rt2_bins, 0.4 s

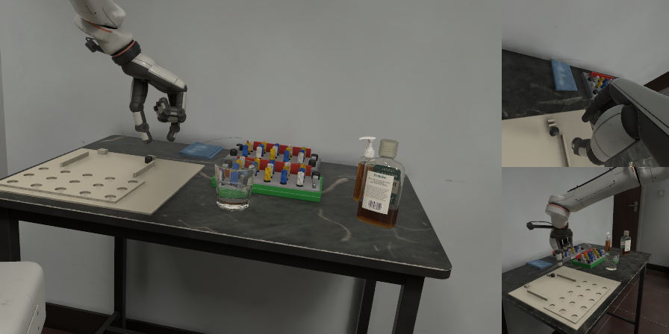R 802 -250 835, -6 -6 -100, 40 -92 3, 21, tips 22 36 177, 22 96 178, 9 61 105, -14 57 94, -30 55 84. Base. Camera -288 -203 1078, 93 -24 -27, -22 -97 9

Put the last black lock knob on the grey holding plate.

0 147 141 117 137 123 73 215 128 128 128 128 128 128 128 128 128 128 128 128 128 128 128 128 128 128
